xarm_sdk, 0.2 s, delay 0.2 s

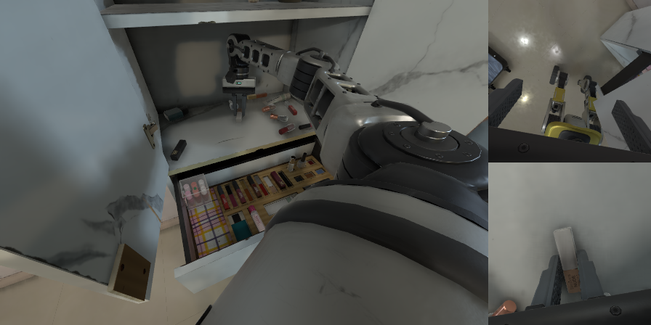R 486 -505 992, -10 14 -99, 80 60 0, 19. L 385 165 1270, 0 -2 -100, 9 -100 2, 110. Base. Head -50 45. Camera 92 -62 1315, 45 -54 -71, -77 -64 0
right.set_servo_cartesian([486.2, -505.5, 991.9, 179.9, -9.8, 126.9])
right.set_gripper_position(149)
left.set_servo_cartesian([385.2, 165.2, 1270.0, 178.9, 0.2, 4.9])
left.set_gripper_position(850)
base.move(0.0, 0.0, 0.0)
head.move(-50.1, 45.0)

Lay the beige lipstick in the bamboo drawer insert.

right.set_servo_cartesian([484.8, -505.4, 1005.8, 180.0, -9.8, 127.4])
right.set_gripper_position(131)
base.move(-0.1, 0.0, 0.0)
head.move(-50.0, 45.0)
